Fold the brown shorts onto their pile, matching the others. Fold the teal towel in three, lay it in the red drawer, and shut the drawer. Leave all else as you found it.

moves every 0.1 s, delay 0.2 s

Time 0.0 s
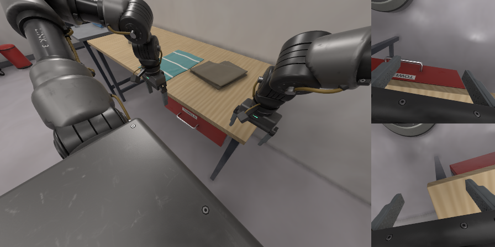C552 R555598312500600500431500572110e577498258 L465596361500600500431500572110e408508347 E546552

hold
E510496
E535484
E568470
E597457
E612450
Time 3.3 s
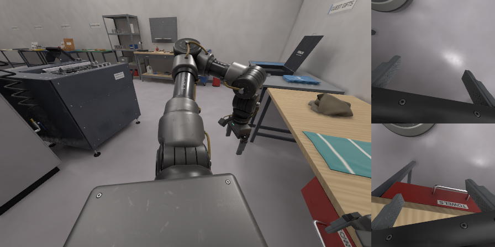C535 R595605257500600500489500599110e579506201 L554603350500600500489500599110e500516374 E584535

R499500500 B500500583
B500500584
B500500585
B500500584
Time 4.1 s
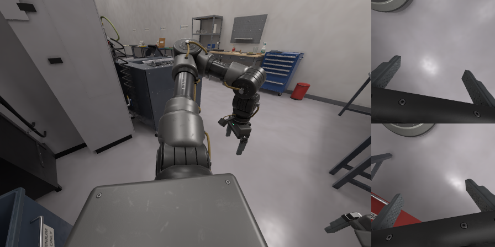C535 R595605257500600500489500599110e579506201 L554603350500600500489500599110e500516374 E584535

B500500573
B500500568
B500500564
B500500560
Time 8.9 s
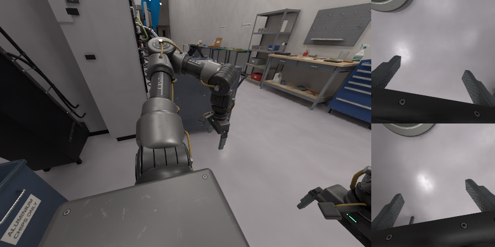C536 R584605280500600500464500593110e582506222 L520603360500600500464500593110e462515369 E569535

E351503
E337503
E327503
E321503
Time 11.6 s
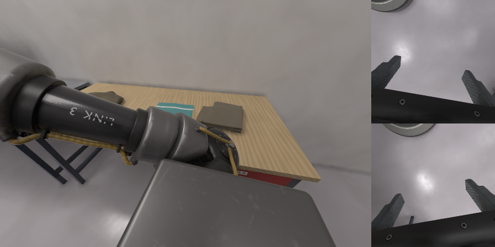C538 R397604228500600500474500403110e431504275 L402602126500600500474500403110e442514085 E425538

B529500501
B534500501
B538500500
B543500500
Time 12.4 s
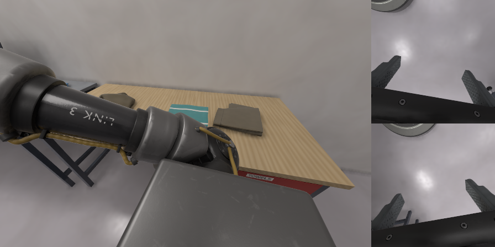C538 R397604228500600500474500403110e429504275 L402602126500600500474500403110e440514085 E425538

B562500501
B564500501
B566500501
B568500501
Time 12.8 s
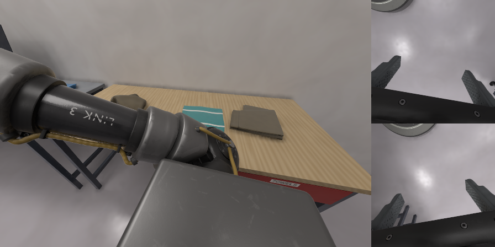C538 R397604228500600500474500403110e428504275 L402602126500600500474500403110e439514085 E425538

B570500501
B572500501
B574500501
B573500500
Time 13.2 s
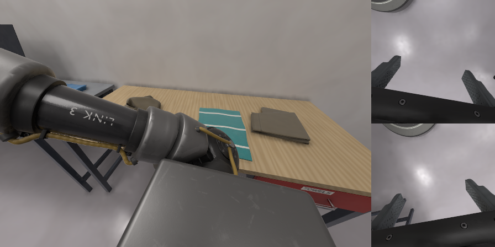C538 R397604228500600500474500403110e428504276 L402602126500600500474500403110e439514085 E425538

B574500500
B575500501
B573500501
B573500501
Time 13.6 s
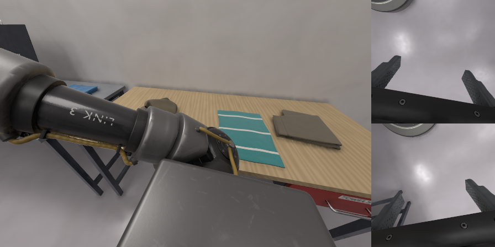C538 R397604228500600500474500403110e428504275 L402602126500600500474500403110e439514085 E425538

B572500501
B571500501
B568500501
B566500500
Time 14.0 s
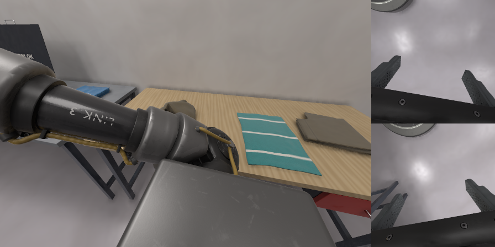C538 R397604228500600500474500403110e428504275 L402602126500600500474500403110e439514085 E425538

B564500500
B562500501
B558500501
B555500500
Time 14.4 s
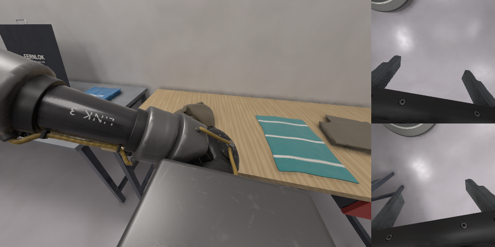C538 R397604228500600500474500403110e429504275 L402602126500600500474500403110e440514085 E425538

B551500500
B547500501
B543500501
B539500501
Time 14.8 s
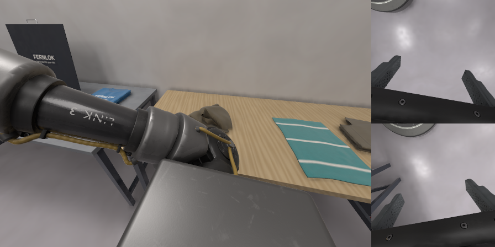C538 R397604228500600500474500403110e430504275 L402602126500600500474500403110e441514085 E425538

B534500500
B529500500
B525500500
B520500500
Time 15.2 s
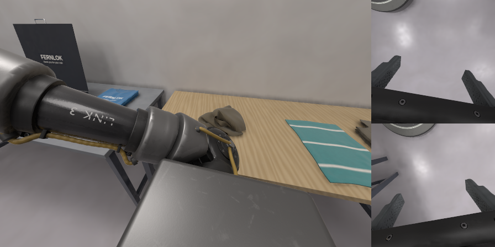C538 R397604228500600500474500403110e431504275 L402602126500600500474500403110e442514085 E425538

B515500500
B509500500
B504500500
B501500497
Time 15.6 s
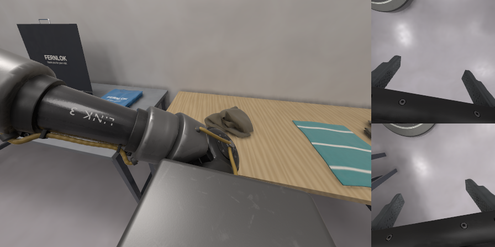C538 R397604228500600500474500403110e432504274 L402602126500600500474500403110e443514084 E425538

B500500492
B500500484
B500500477
B500500470
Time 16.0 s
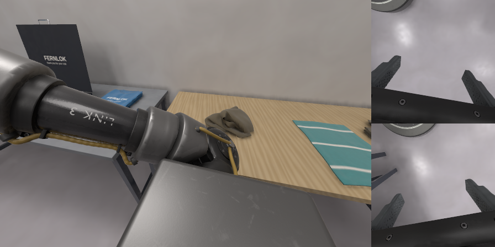C538 R397604228500600500474500403110e432504275 L402602126500600500474500403110e442514085 E425538

L500499501 B500500464
B500500457
R500500501 L499500501 B500500451
R500500502 B500500447
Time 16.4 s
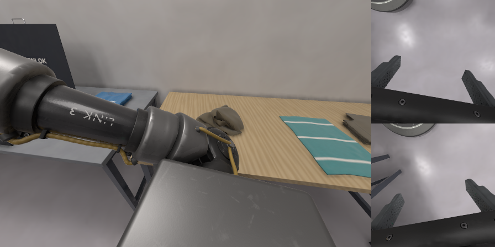C538 R397604228500600500474500403110e433504276 L402602126500600500474500403110e440514086 E425538

B500500441
B500500436
L500499501 B499500431
B499500429
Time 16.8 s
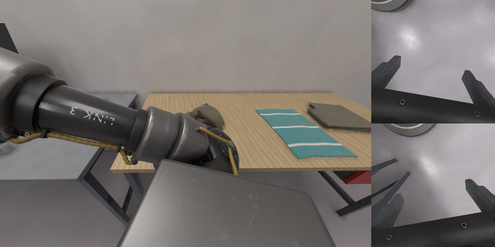C538 R397604228500600500474500403110e434504277 L401602126500600500474500403110e439514086 E425538

B500500425
B501500421
R500500501 L500500501 B500500419
B500500418
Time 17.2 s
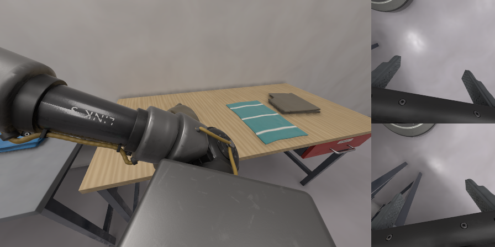C538 R397604228500600500474500403110e434504277 L401602126500600500474500403110e438514087 E425538

B500500417
B500500417
B500500415
B500500416
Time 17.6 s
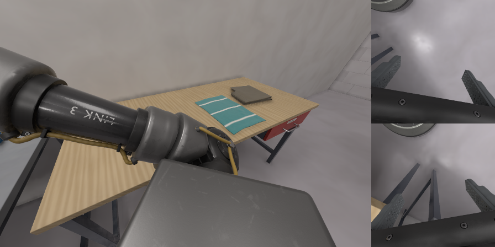C538 R397604228500600500474500403110e434504277 L401602126500600500474500403110e438514087 E425538

B500500418
B500500420
B500500423
B500500425
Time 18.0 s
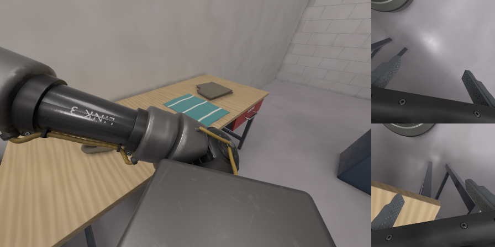C538 R397604228500600500474500403110e434504277 L401602126500600500474500403110e439514087 E425538

B500500428
B500500433
B500500437
B500500442
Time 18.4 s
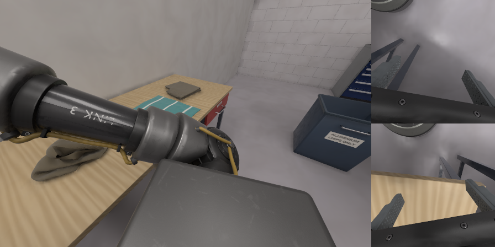C538 R397604228500600500474500403110e434504277 L401602126500600500474500403110e439514086 E425538

B500500447
B500500453
R500500499 L501500499 B500500459
B500500467
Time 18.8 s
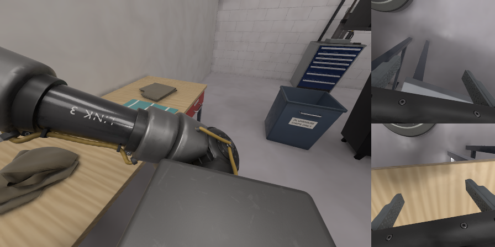C538 R397604228500600500474500403110e433504276 L401602126500600500474500403110e440514086 E425538

B500500473
B500500479
B500500486
R500500499 L501499499 B500500493
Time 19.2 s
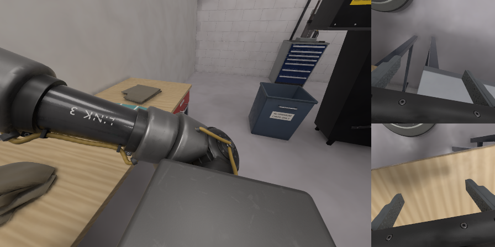C538 R397604228500600500474500403110e432504275 L402602126500600500474500403110e442514085 E425538

hold
hold
hold
L500500501
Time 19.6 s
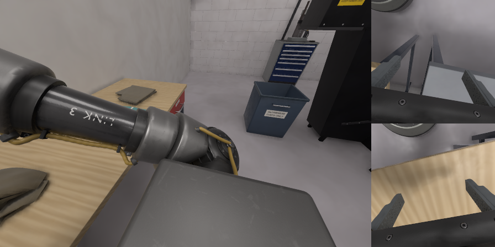C538 R397604228500600500474500403110e432504274 L402602126500600500474500403110e443514084 E425538

hold
hold
hold
E507502
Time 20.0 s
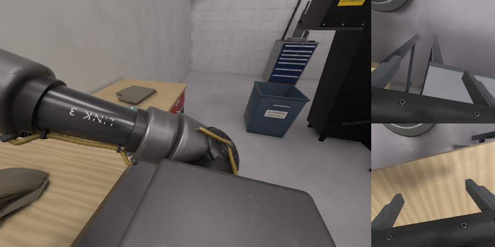C538 R397604228500600500474500403110e432504274 L402602126500600500474500403110e443514084 E425538

E528506
E559511
E592517
E620522
E640526
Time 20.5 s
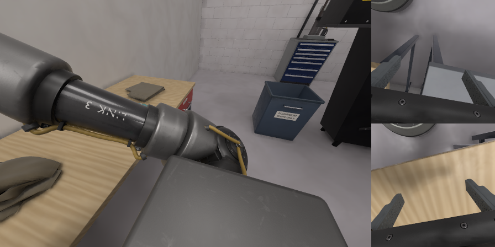C540 R399603243500600500460500408110e440504284 L388601142500600500460500408110e423513094 E434540

E651528
E651528
E640526
E618522
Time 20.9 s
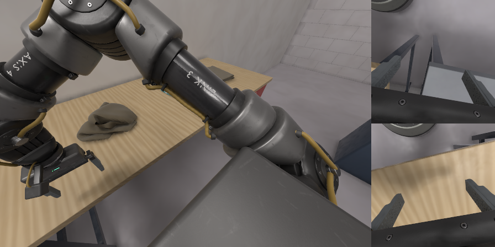C546 R427600298500600500415500447110e484501308 L361598220500600500415500447110e363511161 E468546

E588517
E554510
hold
hold
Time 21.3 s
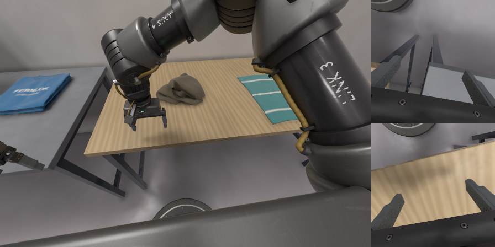C552 R470598325500600500400500494110e525499306 L375596288500600500400500494110e349508235 E497551

hold
hold
hold
hold
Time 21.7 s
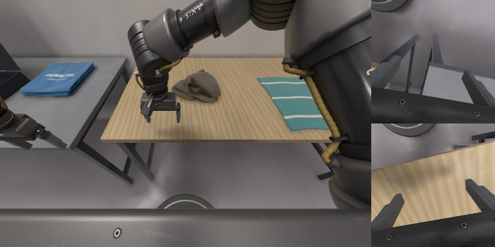C552 R476598326500600500400500500110e530498305 L379596295500600500400500500110e349508244 E500552

hold
R500498500 L500498500
R500494500e500494500 L500493500e500494500
R500488500e500488500 L500488500e500488500
R501484500e500483501 L501484499e500483501
R501480499e500480500 L501481499e500480500
R500476500e501477499 L500476500e501478499
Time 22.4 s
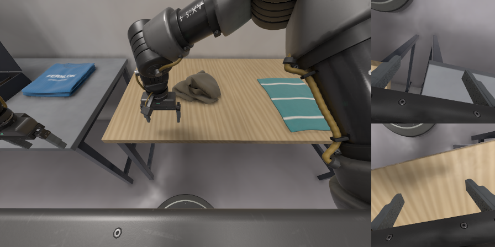C552 R476598326500600500400500500110e530497304 L379595295500600500400500500110e350507244 E500552

R500474500e501477498 L500474500e501477498
R500476500e501478499 L500476500e501478499
R500479499e500480500 L500479500e500480500
R500481500e500480500 L500480500e500480500
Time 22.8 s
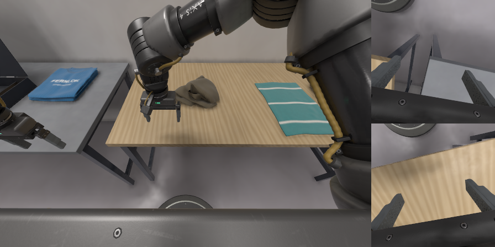C552 R476596327500600500400500500110e530496304 L379594295500600500400500500110e350506244 E500552

R500481500e500480500 L500481500e500480501
R500480500e500480500 L501480500e500480500
R501480499e500481500 L501480500e500481500
R501481500e500481500 L500481500e500481500
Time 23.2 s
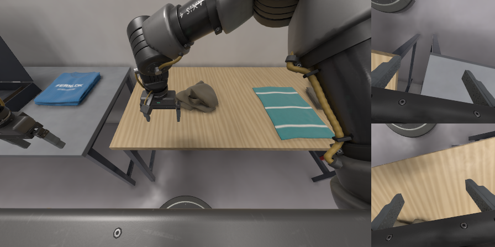C552 R476596326500600500400500500110e530496304 L379594295500600500400500500110e350506244 E500552

R500482500e500481501 L500482500e499481500
R500480500e499480500 L500480500e500480500
R500480500e500480500 L500480499e500480500
R500480500e500480500 L500479499e500480500
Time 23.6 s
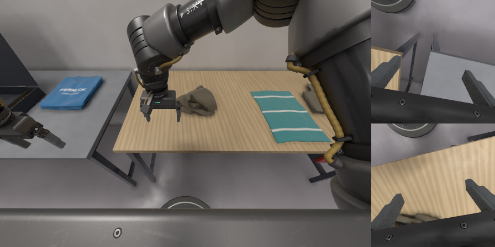C552 R476596326500600500400500500110e530496304 L379594295500600500400500500110e350506244 E500552

R500479500e500479500 L501479500e500479500
R501479500e500479500 L501479500e500479500
R501479500e500479500 L500479500e500480500
R500480500e500480500 L500480500e500480500
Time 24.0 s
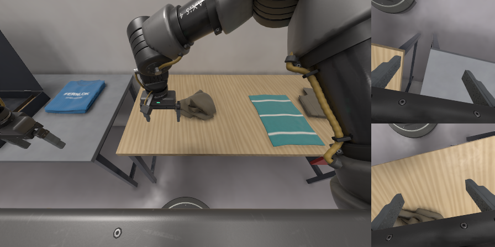C552 R476596326500600500400500500110e530496304 L379594295500600500400500500110e350506244 E500552

R500480499e500481500 L500480500e500480500
R500480499e500481500 L500480500e500480500
R500481500e500481501 L500481500e500481501
R500480500e500480500 L501480500e500480501
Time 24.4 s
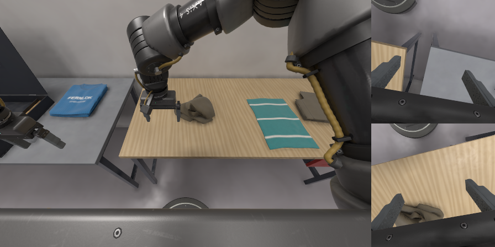C552 R476596326500600500400500500110e530496304 L379594295500600500400500500110e350506244 E500552

R500481500e500480500 L501481500e500481500
R501484500e499482501 L500483500e499482501
R501489500e499486502 L500488499e498486502
R500494500e499492502 L500494500e499492501
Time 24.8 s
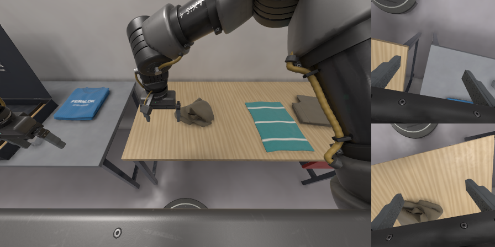C552 R476596326500600500400500500110e530497304 L379594295500600500400500500110e350506244 E500552

hold
hold
hold
hold
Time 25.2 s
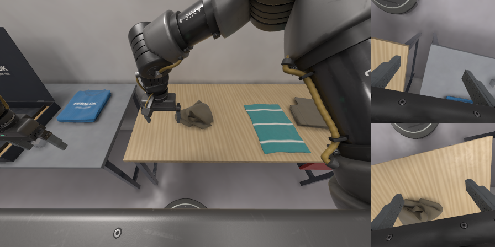C552 R476598326500600500400500500110e530499305 L379596295500600500400500500110e349508244 E500552

hold
B503500500
B513500500
B528500500
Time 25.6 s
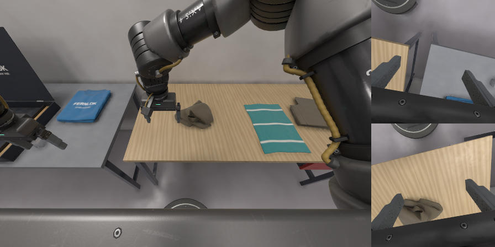C552 R476598327500600500400500500110e530499305 L379596295500600500400500500110e349508245 E500552

B541500500
B551500500
B555500500
B556500500
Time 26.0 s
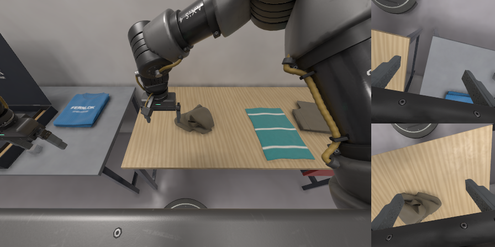C552 R476598326500600500400500500110e530499305 L379596295500600500400500500110e349508245 E500552

B550500501
B542500501
B529500500
B514500500
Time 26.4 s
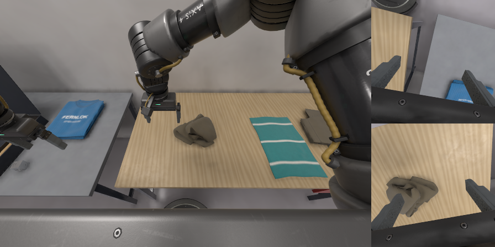C552 R476598326500600500400500500110e530498304 L379596295500600500400500500110e349508244 E500552

hold
hold
hold
hold
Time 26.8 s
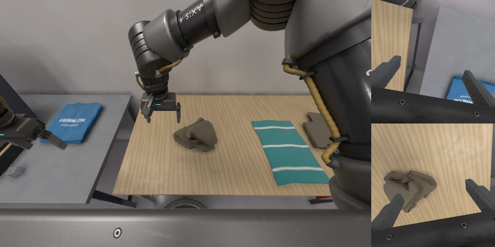C552 R476598326500600500400500500110e530499305 L379596295500600500400500500110e349508245 E500552

hold
hold
hold
hold
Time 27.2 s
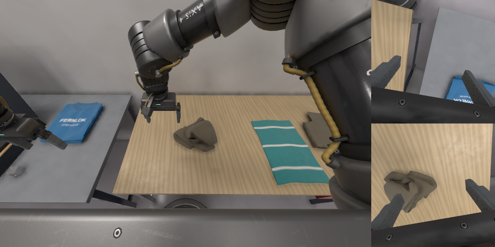C552 R476598326500600500400500500110e530498304 L379596295500600500400500500110e349508244 E500552

hold
hold
hold
R500501501500502500500
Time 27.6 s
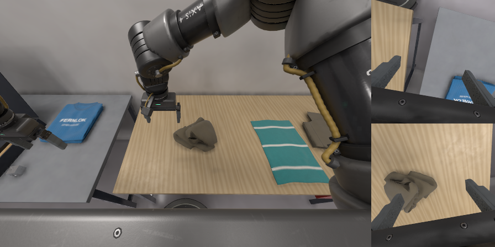C552 R476598326500600500400500500110e530499305 L379596295500600500400500500110e349508245 E500552

R501501500500505501500
R501501500499507502500
R502501501499510502500
R502502501499513502500
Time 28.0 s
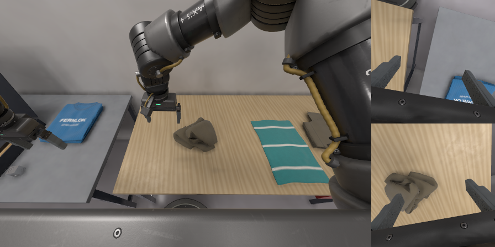C552 R476599327499600500400499506110e531499306 L379596295500600500400500500110e350508245 E500552

R502504501499515502500
R503504502499517503500
R503504502498520503500
R504505503497523503500
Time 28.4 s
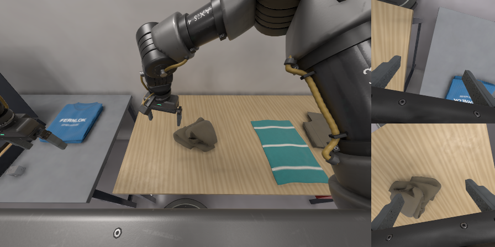C552 R477600327495600499404496528110e535502309 L379596295500600500400500500110e350508244 E500552

R504506503497525504500e514508509
R505506504497527504500
R506506504496529504500
R507507504495531504500
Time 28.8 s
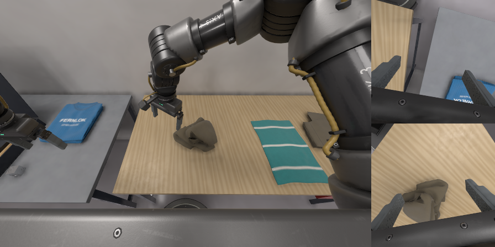C552 R479602329489599497422493562110e542506313 L379596295500600500400500500110e349508244 E500552

R508508505494534504500
R509509505493535503500
R510510505493537503500
R510510506492538503500
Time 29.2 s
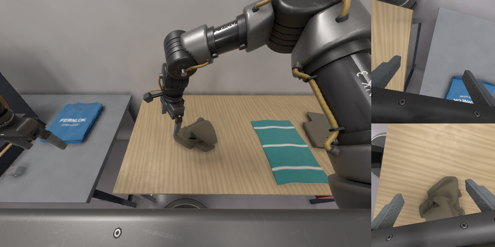C552 R482606331482598496462497593110e551513319 L379596295500600500400500500110e349508244 E500552

R512511506491540504500
R514512506491541504500
R515512506490542503500
R515512506489542503500
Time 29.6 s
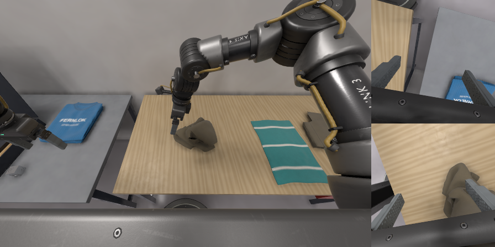C552 R487611334474597497521509597110e563522323 L379596295500600500400500500110e350508244 E500552

R517514506488543503500
R518515507488543503500
R520515506487544502500
R521515505487544502500
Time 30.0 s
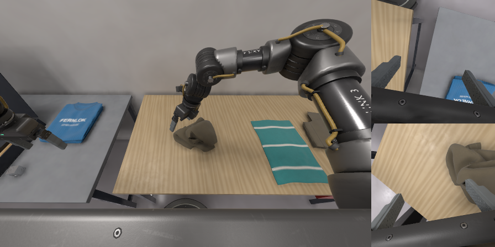C552 R494617336468595499574526562110e574533325 L379596295500600500400500500110e349508244 E500552

R522515505487543502500
R523517505487544502500
R524517505487544502500
R525517504488542502500
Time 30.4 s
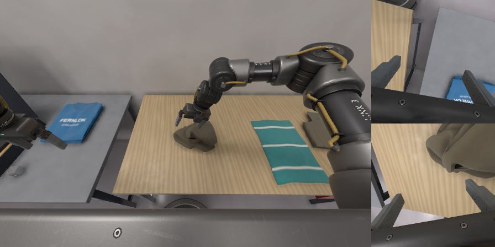C552 R504624339465594502594535497110e586543324 L379596295500600500400500500110e349508244 E500552

R525516502488541502500
R526516501488540502500
R526516501489539502500e524522490
R526516501489538503500e522524489
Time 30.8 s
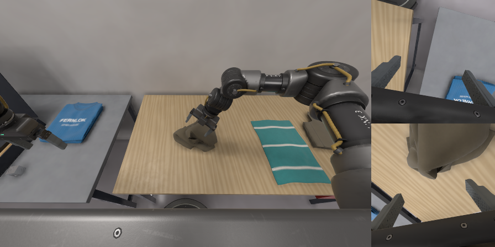C552 R515631340465593507571531437110e597553321 L379596295500600500400500500110e349508244 E500552

R526516500490537502500e523520488
R525514499491534502500e521516488
R524513498491532502500e517514489
R524513498492531502500e517515488
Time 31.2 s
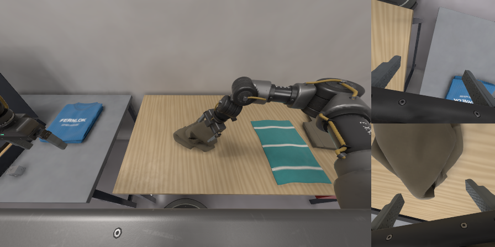C552 R526638340467594511525521405110e606562316 L379596295500600500400500500110e349508244 E500552

R522512498493528501500
R521511498493526501500
R519510497494524501500
R517508497495521502500
